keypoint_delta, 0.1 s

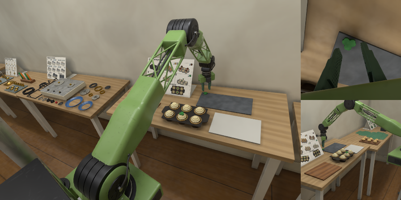R 305 778 1113, -1 100 0, 99 1 16, 40. Base. Camera 822, -11 58 81, 98 18 0

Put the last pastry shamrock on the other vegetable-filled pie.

R496516500498500498507500499 B500500500
